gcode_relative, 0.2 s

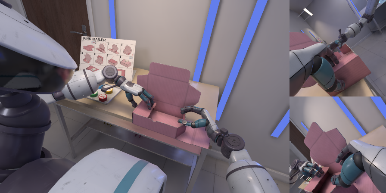R 707 -199 886, -3 98 -20, 98 7 21, 47, tips 22 24 153, 30 91 155, 6 92 154. L 716 25 862, 7 -46 -89, 6 89 -45, 62, tips 22 -20 153, 29 -102 155, 6 -102 154. Base. Camera 43 -249 1445, 76 30 -58, 39 -92 4

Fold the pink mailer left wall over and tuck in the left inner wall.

T1 G91 G1 X0.0 Y0.0 Z0.0 A0.0 B0.0 C0.0 S50.8
T2 G91 G1 X-0.1 Y0.7 Z-2.1 A2.7 B-1.0 C-0.1 S55.2
T2 M100 (thumb) 0.2 -3.1 0.3
T2 M100 (middle) 0.0 1.1 -0.1
